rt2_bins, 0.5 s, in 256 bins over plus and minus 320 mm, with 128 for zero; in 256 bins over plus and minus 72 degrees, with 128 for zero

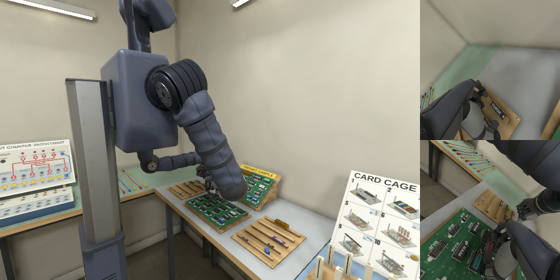R 404 80 41, -1 0 -100, -2 100 0, 18, tips 18 23 107, 17 69 108, 7 44 66, -10 42 59, -21 40 54. L 497 262 38, 0 -1 -100, -35 -94 0, 36, tips 15 -11 112, 15 -82 113, 6 -44 74, -10 -41 66, -22 -39 60. Base. Camera -169 -650 506, 60 78 -18, 79 -61 0

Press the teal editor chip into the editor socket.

0 126 142 121 128 128 129 246 128 127 128 128 128 128 128 128 127 128 128 127 128 128 128 128 128 127 128 127 160 158 128 128 128 128 128 128 128 128 128 128 128 128 128 128 128 128 128 128
